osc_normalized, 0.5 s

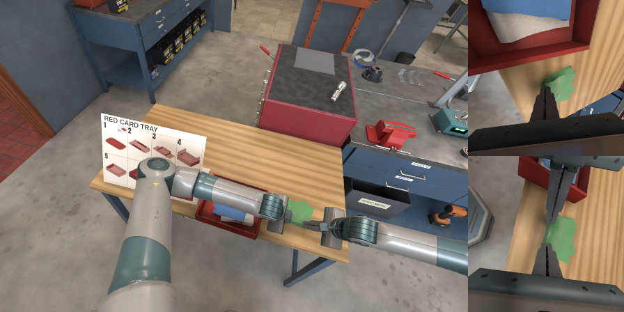R 578 -70 837, 31 34 -89, 93 6 35, 3. L 576 13 837, 34 -38 -86, 93 6 35, 2. Base. Camera 167 178 1650, 62 12 -78, 29 -95 8

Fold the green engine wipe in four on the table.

[-0.038, -0.003, -0.040, 0.000, -0.018, 0.003, 1.00, -0.039, 0.001, -0.040, 0.003, -0.013, 0.001, 1.00, 0.000, 0.000, 0.000]
